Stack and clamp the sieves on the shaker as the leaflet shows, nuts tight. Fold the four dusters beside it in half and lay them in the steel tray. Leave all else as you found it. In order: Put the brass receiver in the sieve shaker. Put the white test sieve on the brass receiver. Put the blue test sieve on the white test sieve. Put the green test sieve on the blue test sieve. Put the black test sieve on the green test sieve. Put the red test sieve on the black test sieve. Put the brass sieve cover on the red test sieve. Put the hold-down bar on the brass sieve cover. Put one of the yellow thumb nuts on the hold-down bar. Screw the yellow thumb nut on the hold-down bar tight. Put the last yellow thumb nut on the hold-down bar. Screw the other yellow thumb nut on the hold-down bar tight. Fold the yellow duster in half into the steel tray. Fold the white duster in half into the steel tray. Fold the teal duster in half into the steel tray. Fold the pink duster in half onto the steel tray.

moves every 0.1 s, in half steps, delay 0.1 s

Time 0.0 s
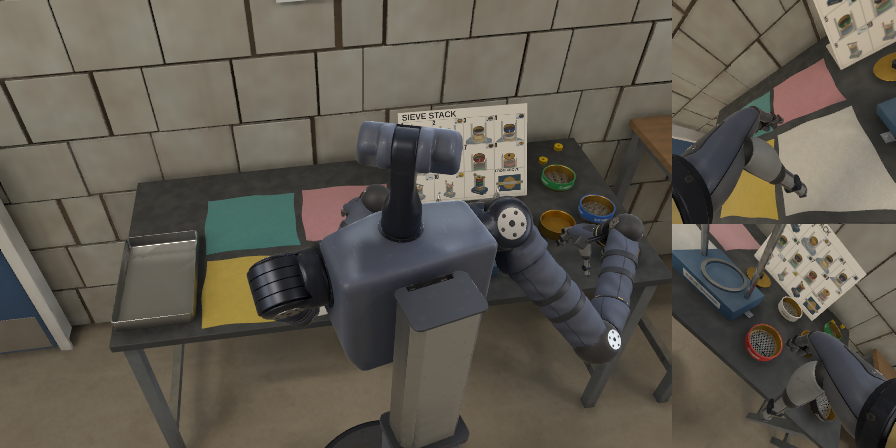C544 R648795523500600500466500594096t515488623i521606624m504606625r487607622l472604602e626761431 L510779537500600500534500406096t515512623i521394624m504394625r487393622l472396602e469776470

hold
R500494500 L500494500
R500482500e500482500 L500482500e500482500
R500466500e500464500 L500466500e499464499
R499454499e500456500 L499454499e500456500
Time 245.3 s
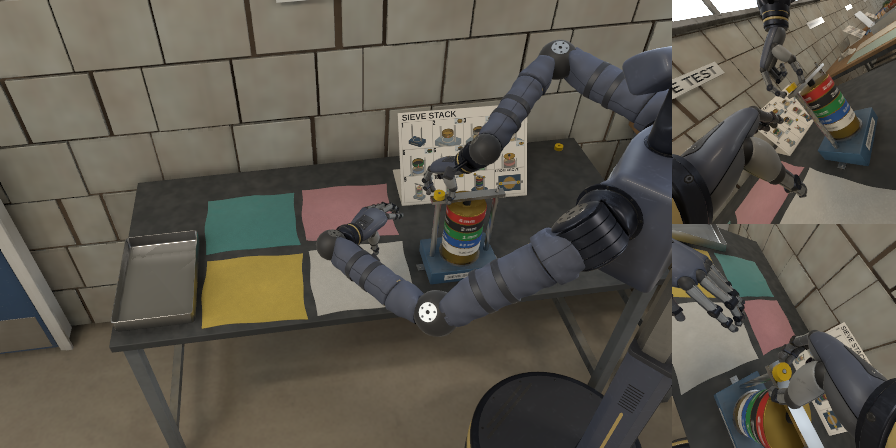C544 R559759548500600500425500567045t515516625i524577625m506576625r490540566l479539560e631682586 L524774529538582543446558439096t515512623i521394624m504394625r487393622l472396602e543745439

R501500501499432501500
R500498500499430501500e545490532
R500500500500430500500
R501500501500430500500
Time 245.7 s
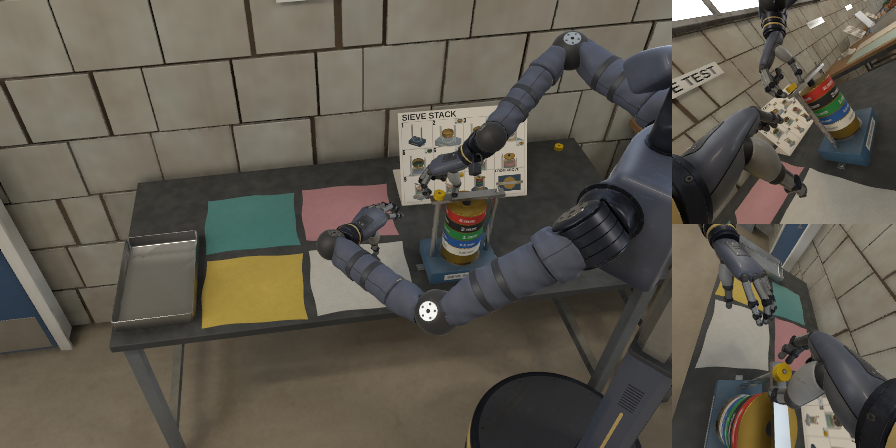C544 R559759548500600500403500526045t516516625i524577625m506576625r490540566l478539560e639681591 L524774529538582543446558439096t515512623i521394624m504394625r487393622l472396602e544745440

R501500501499432501500e525486513
R501500501499438501500
R501502501499444501500e504474496
R499500501500448500500
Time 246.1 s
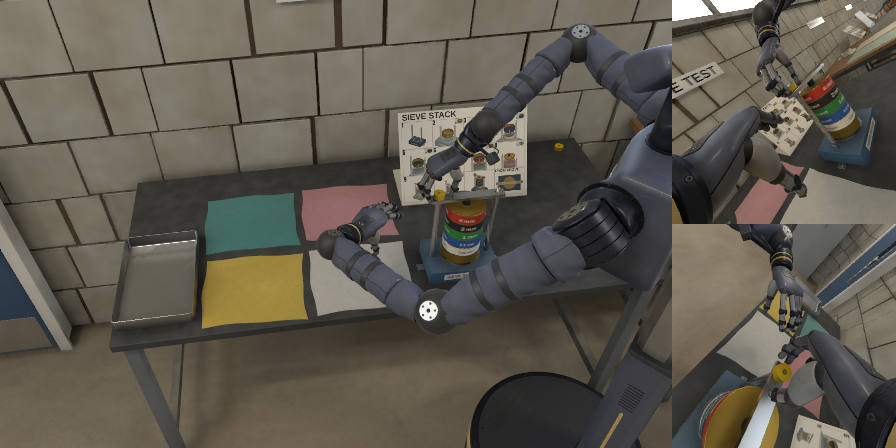C544 R560759548500600500404500472045t516517625i524577625m506576625r490540566l478539560e644676594 L524774529538582543446558439096t515512623i521394624m504394625r487393622l472396602e544745440

R497500503500450500500e512544516
R497500500499448501500e518590526
R501502504500442500500e510606518
R501500504500434500500
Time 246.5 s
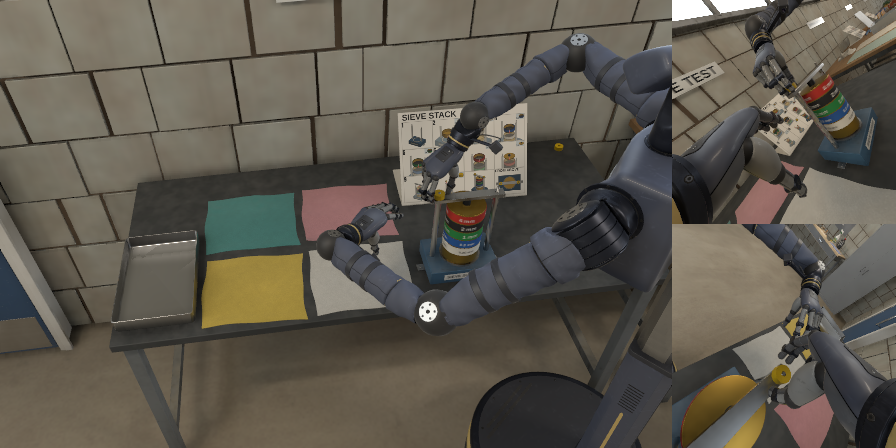C544 R559759548500600500423500436045t515516625i524577625m506576625r490540566l478539560e646691597 L524774529538582543446557439096t515512623i521394624m504394625r487393622l472396602e544745440

R500500500500428500500
R499500496500428500500
R500500497500428500500
R500500500500430500500e448514463
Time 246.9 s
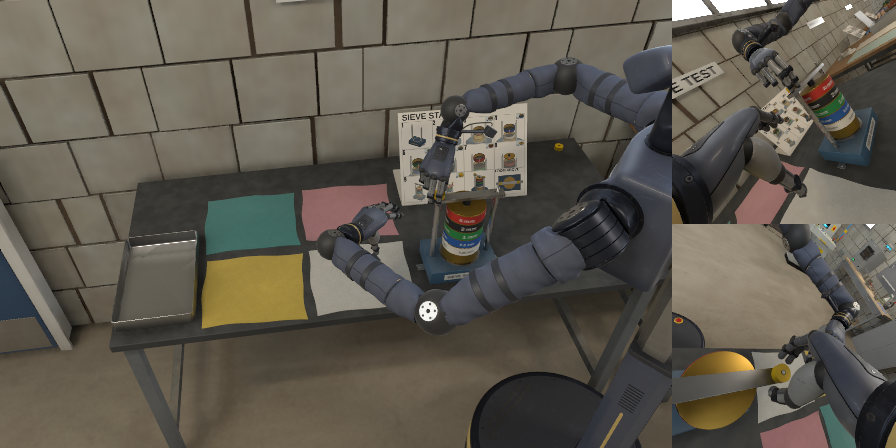C544 R559759548500600500467500405045t515516625i524577625m506576625r490540566l478539560e639702592 L524774529538582543446558439096t515512623i521394624m504394625r487393622l472396602e544745440

R500500500500440500500
R500500500500452500500
R500500500500466500500
R500500500500478500500
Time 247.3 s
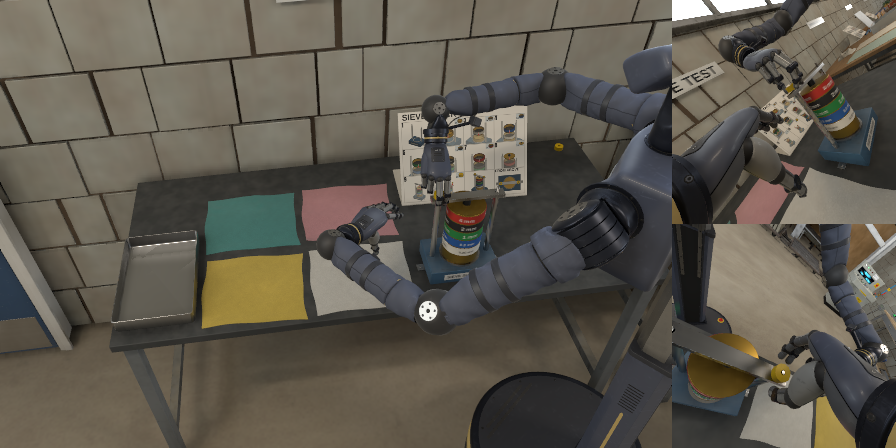C544 R559759548500600499504499400045t515516625i524577625m506576625r490540566l478539560e631703586 L524774529538582543446558439096t515512623i521394624m504394625r487393622l472396602e544745440

R500500500501488501500
hold
hold
hold
Rt500505500i500496500m500495500
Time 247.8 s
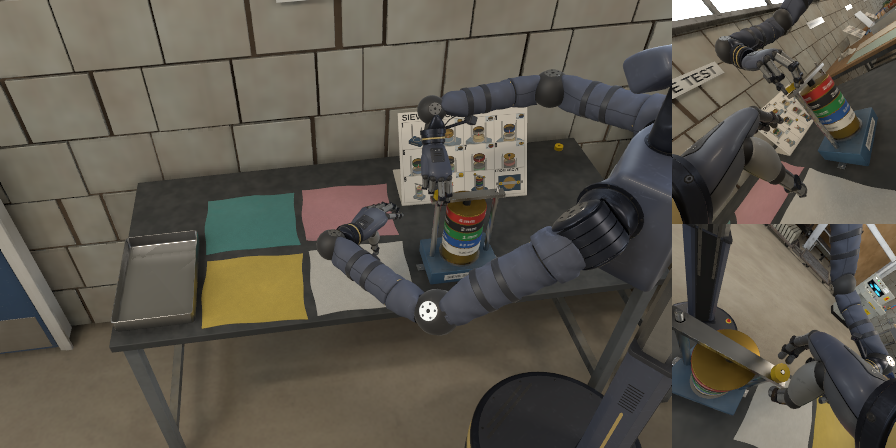C544 R559759548500600500510500400045t515516625i524577625m506576625r490540566l478539560e630703585 L524774529538582543446558439096t515512623i521394624m504394625r487393622l472396602e544745440

hold
Rt500505500i500496500
Rt500505500i500496500m500495500
Rt499505499i500496500
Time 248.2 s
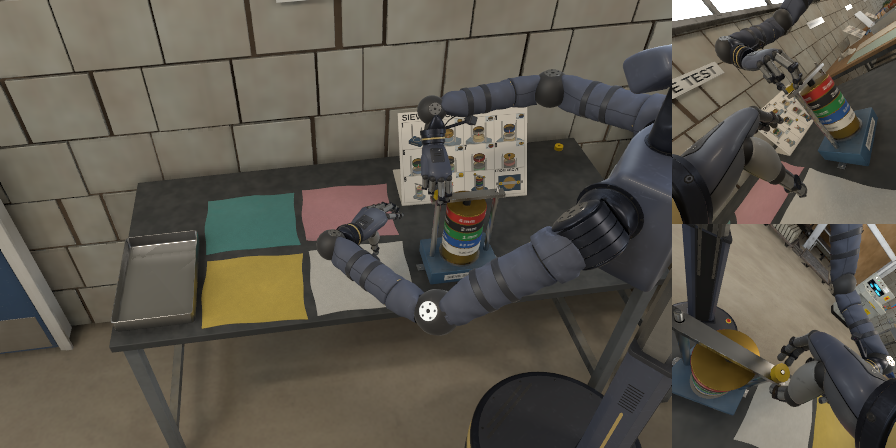C544 R559759548500600500510500400035t516522625i524572625m506571625r490540566l478539560e630703585 L524774529538582543446558439096t515512623i521394624m504394625r487393622l472396602e544745440

Rt499505499i500496500m500495500
Rt500504500i500496500m500495500
Rt500499500i500496500m500495500
Ri500496500m500495500
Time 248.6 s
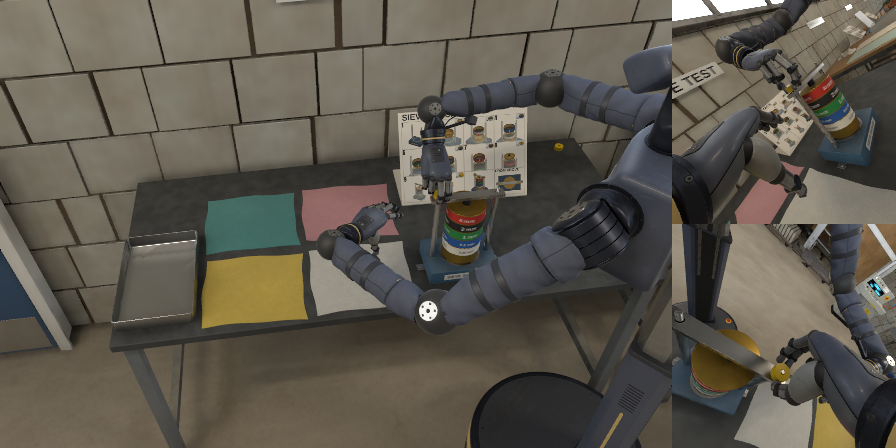C544 R559759548500600500510500400026t515525624i524567625m506565625r490540566l478539560e630703585 L524774529538582543446558439096t515512623i521394624m504394625r487393622l472396602e544745440

Ri500496500m500501500
Ri500496500m500501500
Ri500496500
R501500501t500502500i499500500m500498500
Rt500507499i499498499m500496499r500501499l500501498
Rt501508499i499497499r500500497l501500497
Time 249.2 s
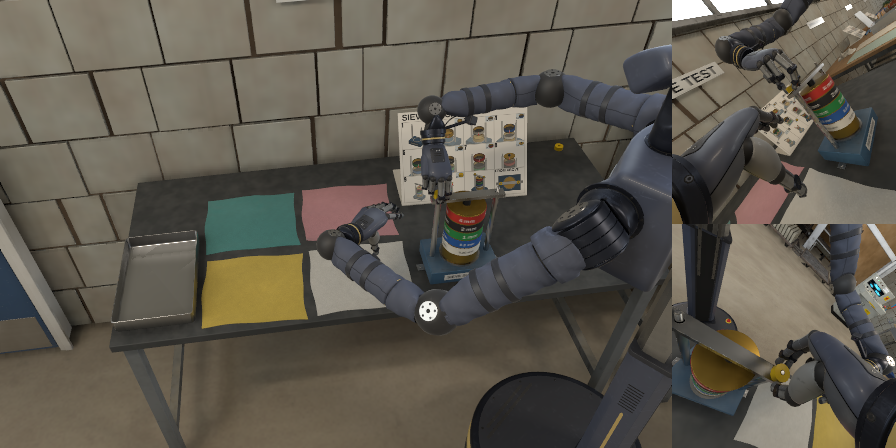C544 R559759548500600500510500400024t515525624i524564625m506564625r490540566l478539560e630703585 L524774529538582543446558439096t515512623i521394624m504394625r487393622l472396602e544745440

Rt501508498m500496498l501501497
Rt501509498i499496499m500495498r500500497l501501497
Rt501510498i499495499m499494498r500500497
Ri499494498r500500497l500500498
Rt501512497i499493498m499493497r500500497l500500498
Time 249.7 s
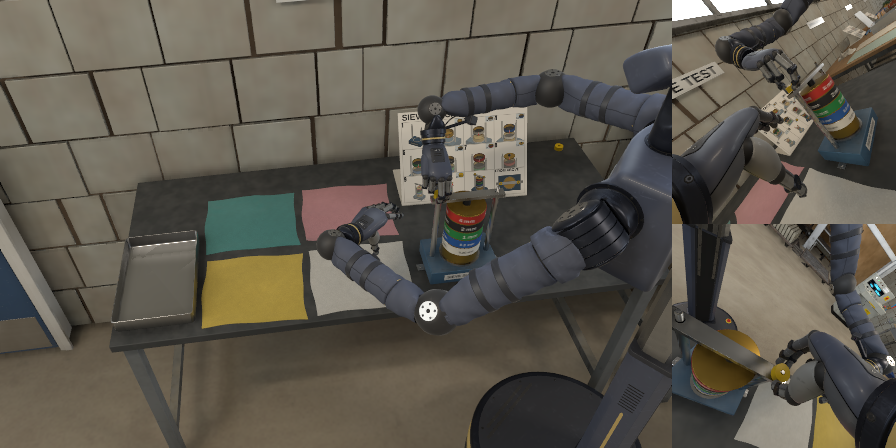C544 R559759548500600500510500400022t515526624i524563625m506564625r490540562l479540556e630703585 L524774529538582543446558439096t515512623i521394624m504394625r487393622l472396602e544745440

Rr500500497l500500498
R500500500500506500500t501513497l500501498
R500500500500514500500m500493498r500501497l500501498
R500500500500524500500l500501498e518494517
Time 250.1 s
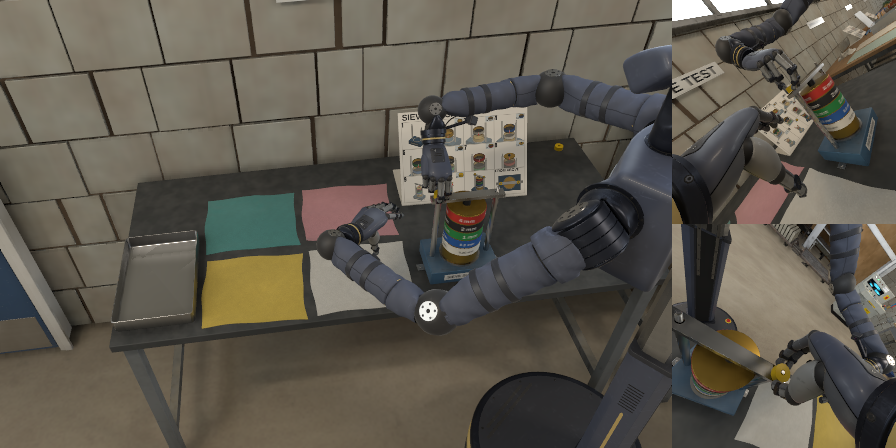C544 R559759548500600500506500400022t515526624i524563625m506563625r490540559l478541553e631703586 L524774529538582543446558439096t515512623i521394624m504394625r487393622l472396602e544745440

R500500500500534500500
R500500500500542500500
R499500501500548500500r500502499l500501499
R499500501500552500500e535486527
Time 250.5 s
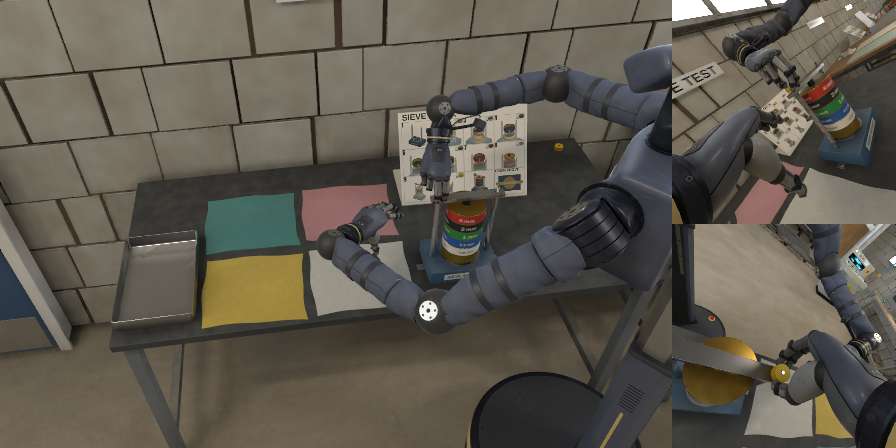C544 R559759548500600500479500402022t515526624i524563625m506563625r490541557l478541551e638702591 L524774529538582543446558439096t515512623i521394624m504394625r487393622l472396602e544744440

R500500500500552500500
R500500500499552501500t501514496i499493498r499501500
R499500501500554500500t501515496m500492497e527468518
R500500503500554500500
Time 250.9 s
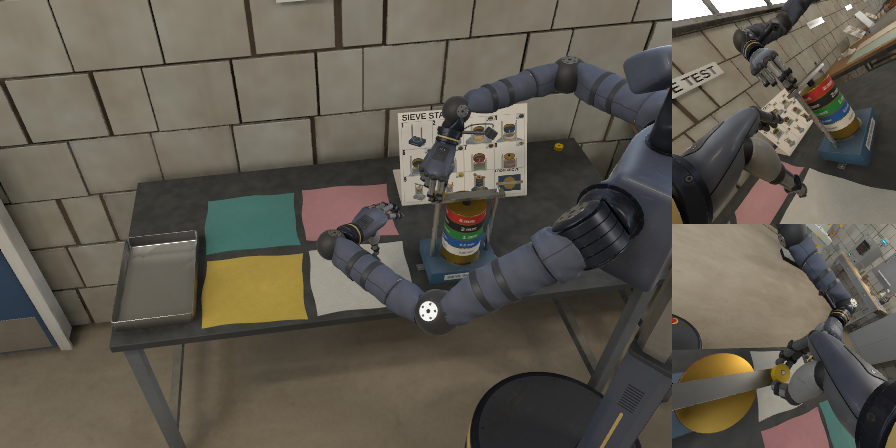C544 R559759548500600500442500418021t515526624i524563625m506563625r490543556l478542551e645697596 L524774529538582543446558439096t515512623i521394624m504394625r487393622l472396602e543745439

R499500501500554500500
R499502501500554500500t501516496i499492498
R501502501500554500500
R501502501499554499500
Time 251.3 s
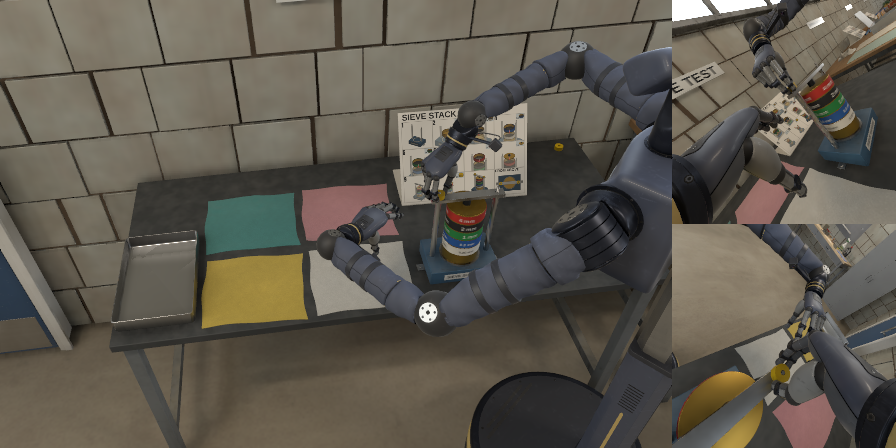C544 R559759548499600501414500448021t515527624i524562625m506563625r490543556l478542551e647686597 L524774529538582543446558439096t515512623i521394624m504394625r487393622l472396602e543745439

R500502500499554499500t502516496m500491497
R501502501500554500500
R501502501500554500500
R501502501499554499500e481506490
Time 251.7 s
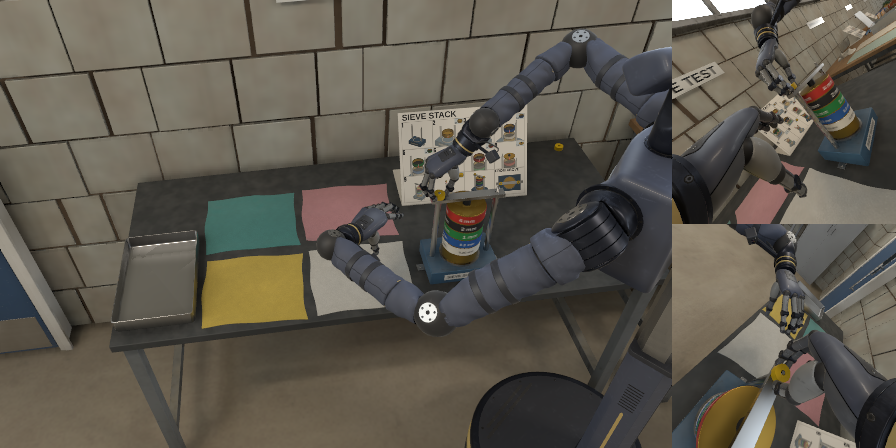C544 R559759548499600500401499486021t514527624i524562625m507564626r490543556l478542551e645682595 L524774529538582543446558439096t515512623i521394624m504394625r487393622l472396602e543745439

R501502501500554500500
R500502500500554500500
R500502500500554500500
R501502501500554497500e466502477
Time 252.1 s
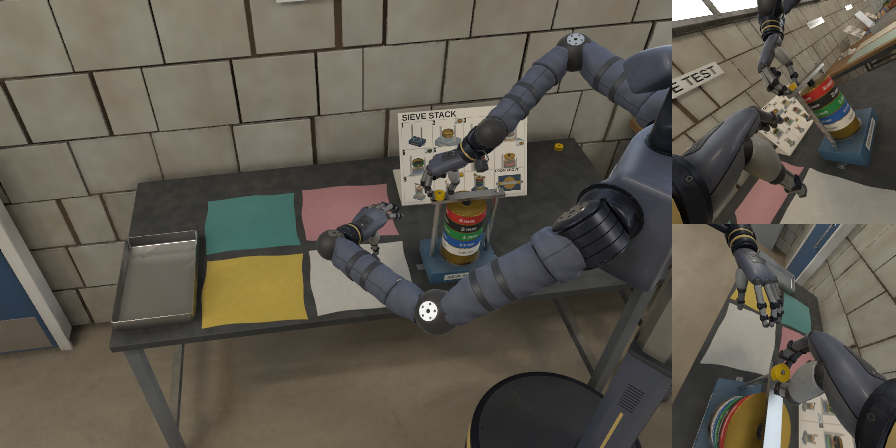C544 R559759549499600500404499527021t514527624i524562625m507564626r490543556l478542551e640684593 L524774529538582543446558439096t515512623i521394624m504394625r487393622l472396602e544745440

R500502500500554497500
R500502500501556499500
R501502501500554500500t503516496m499491496
R501502501499550499500e467504473
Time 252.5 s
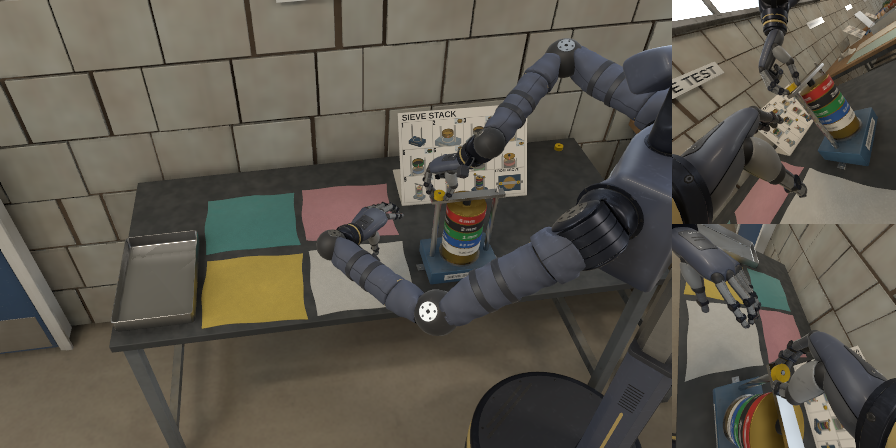C544 R559759549499600501423499563021t514526624i524562625m507564626r490543556l478542551e632686587 L524774529538582543446558439096t515512623i521394624m504394625r487393622l472396602e544745440

R501502501499546499500
R501502499501538499500
R501502499501528499500
R501502499499516499500
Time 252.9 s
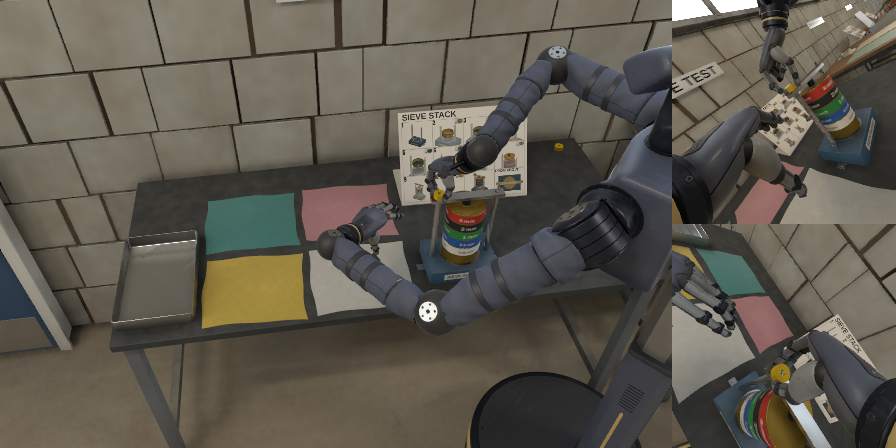C544 R559759549500600501446499584021t515526624i524562625m507563625r490543556l478542551e627687582 L524774529538582543446558439096t515512623i521394624m504394625r487393622l472396602e543745440

R501502499499508499500
R501502499500502500500
hold
hold
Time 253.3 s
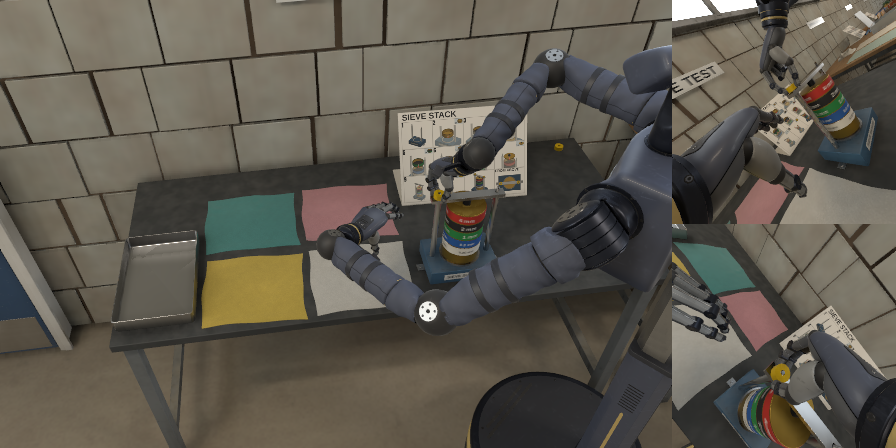C544 R559759549499600501451499587021t515526624i524562625m507563625r490543556l478542551e626687582 L524774529538582543446558439096t515512623i521394624m504394625r487393622l472396602e543745440

Rt502509498i499496499m500495498
Rt499500500i500499500m500499500
Rt500498500i500502500m500501500
Rt500497500i500503500m500503500
Rt500497500i500504500m500504500
Rt500493500i500511500m500510500r500499502l500499501
Rt500493500i500516500m500511500r500500504l501497503
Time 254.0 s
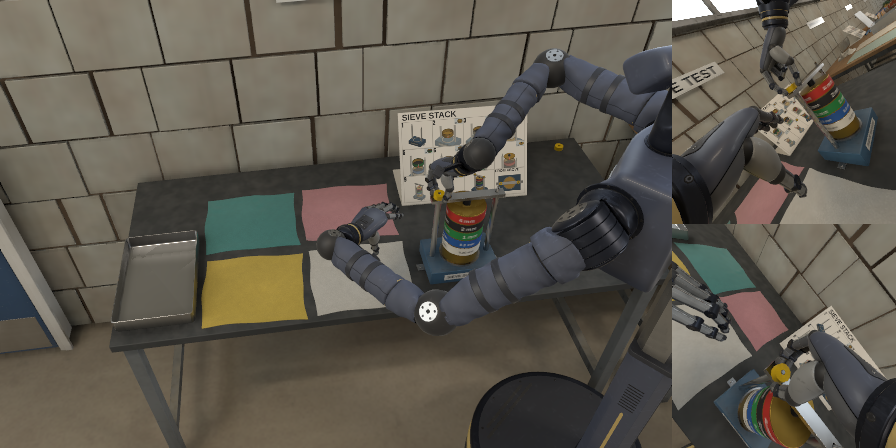C544 R559759549500600500451499587030t515522624i524566625m507569626r490543556l478542551e626687582 L524774529538582543446558439096t515512623i521394624m504394625r487393622l472396602e543745440

Ri500517500r500499505l501498506
Ri499507500r500499503l501499504
Ri499499500r500497504l500500502
Rr500498503l500500502
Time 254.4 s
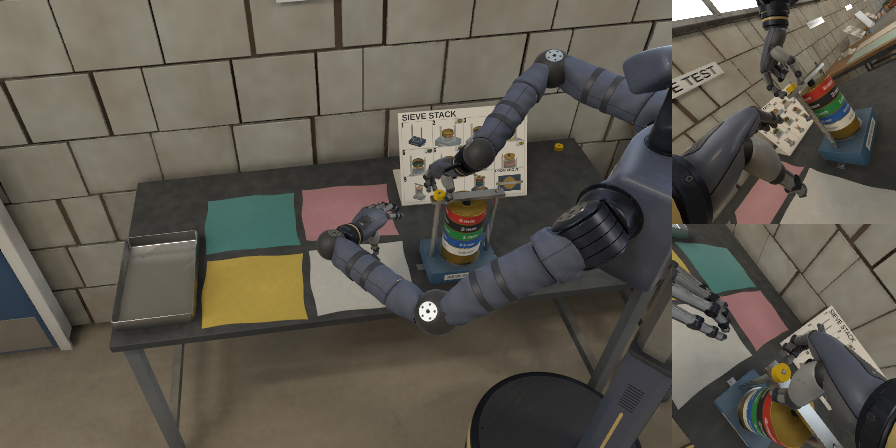C544 R559759549500600500451500587047t515516624i524580625m507577626r490541561l478540556e626687582 L524774529538582543446558439096t515512623i521394624m504394625r487393622l472396602e543745440

R500496497i500497500r500498503
R502496496500494500500r500500502
R501498499500482500500r500500502l500500502
R501500501500468500500
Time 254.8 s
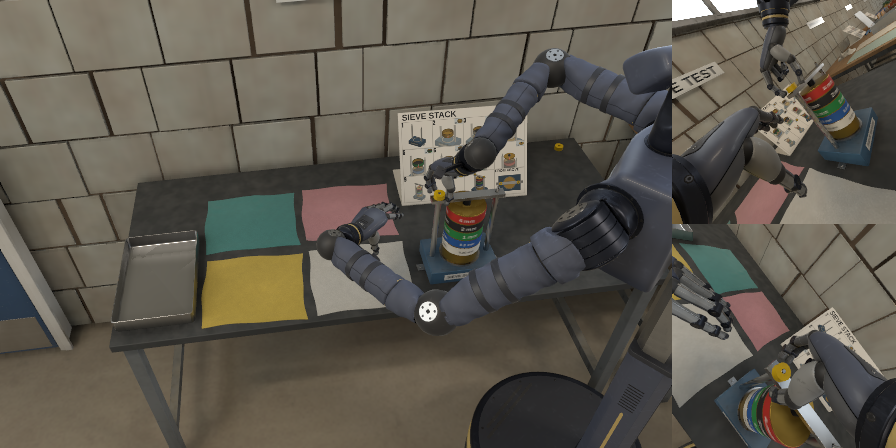C544 R559759548500600500445500584046t515516624i524577625m507577626r490540565l478540558e627687582 L524774529538582543446558439096t515512623i521394624m504394625r487393622l472396602e543745440

R501500501500456500500e527488524
R500498500500446500500l501500501
R500498500500436500500
R501500501499430501500e548492535
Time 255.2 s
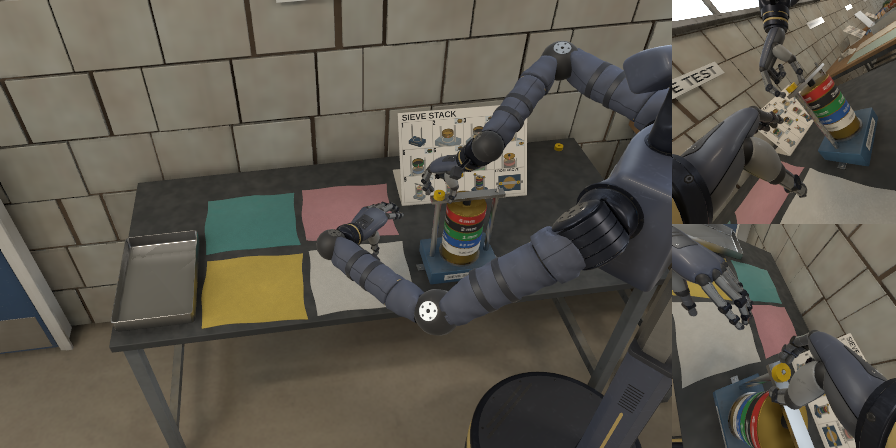C544 R559758548500600501417500555046t515516624i524577625m507577626r490540566l479540559e635685589 L524774529538582543446558439096t515512623i521394624m504394625r487393622l472396602e544745440

R501500501499430501500
R503500500500430500500
R501500499499430499500e533486519
R500500500497432500500
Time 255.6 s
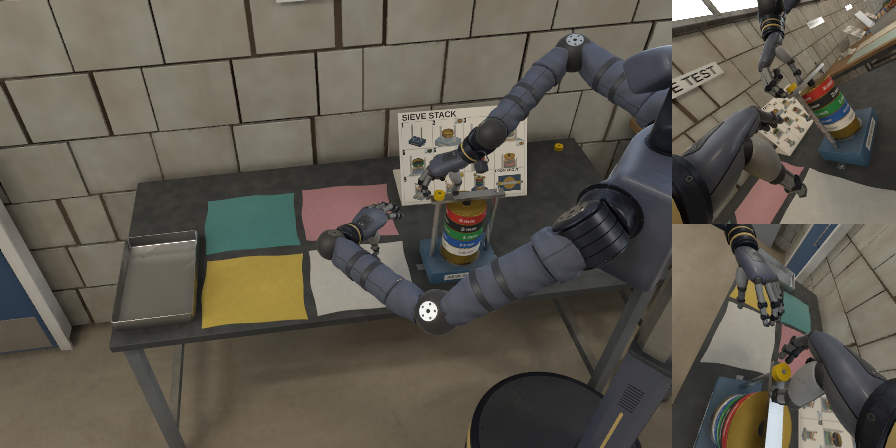C544 R559759548501600501400500504046t515516624i524577625m507577626r490540566l479540559e643682594 L524774529538582543446558439096t515512623i521394624m504394625r487393622l472396602e544745440

R500500500499438501500t500501500e515476505
R500498503499442501500
R499500501500444500500
R496500501500446500500e508546512
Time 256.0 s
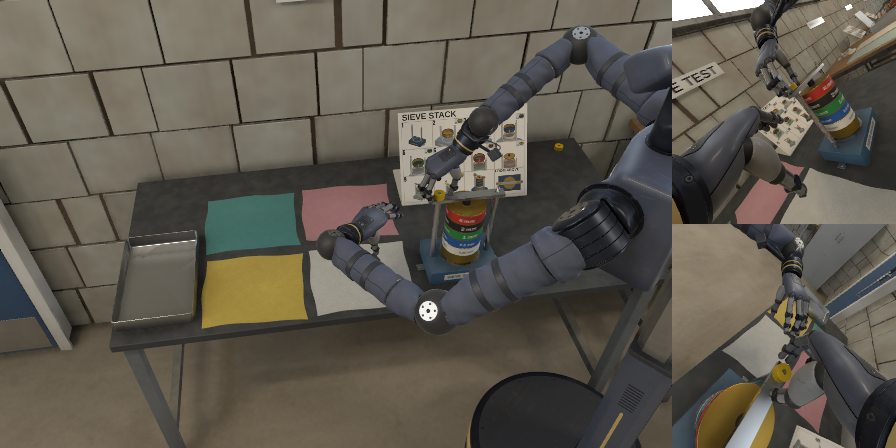C544 R559759548500600500408500460045t515517624i524577625m507577626r490540566l479540559e645680595 L524774529538582543446558439096t515512623i521394624m504394625r487393622l472396602e544745440

R499498501500442500500e512586516
R503500503500434500500
R501502501499428501500
R500500497499428501500
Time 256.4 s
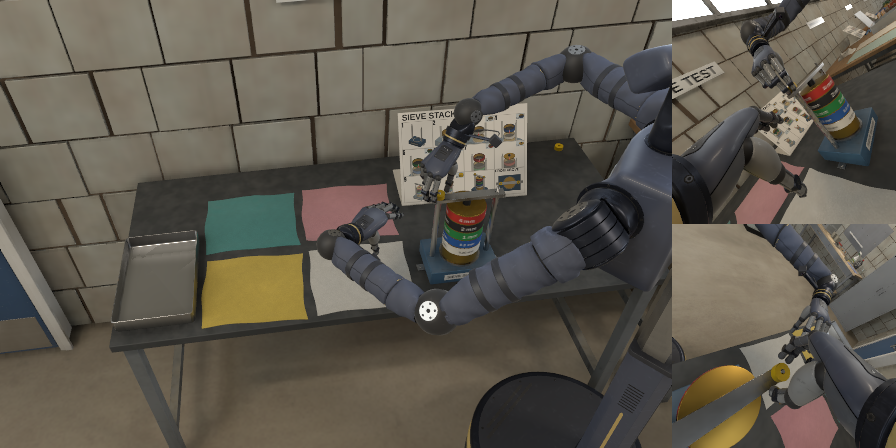C544 R559759549500600500438500422045t515517624i524577625m507577626r490540566l479540559e645697596 L524774529538582543446557439096t515512623i521394624m504394625r487393622l472396602e544745440

R500500497500428500500e459532472
R499500499500428500500
R499500499500434500500
R500500500501446501500
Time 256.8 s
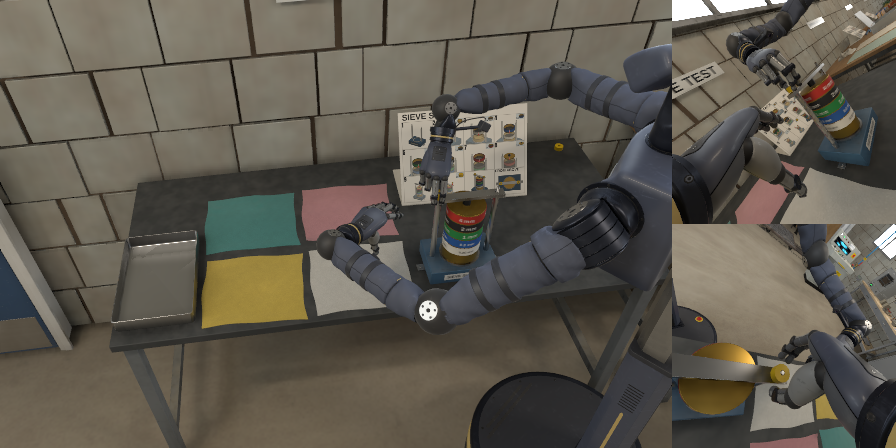C544 R559759548500600499486499401045t515517624i524577625m507577626r490540566l479540559e635703589 L524774529538582543446558439096t515512623i521394624m504394625r487393622l472396602e544744440

R501500501501460501500e463496474
R501500501501472499500
R500498500501484499500
R500500500500494500500
